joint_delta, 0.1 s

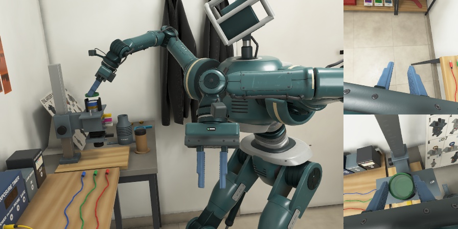R joints 10 124 -1 116 -89 61 -120, 442 -459 308, 56 -30 -78, -48 -88 -1, 54. L joints 124 59 -114 108 -102 90 -90, 497 354 238, 36 35 -87, 70 -71 0, 32. Torso joints 262. Base. Camera 884 834 562, -51 -81 -27, -83 55 -7

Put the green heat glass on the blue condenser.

R502494486508484494510491 B500500500
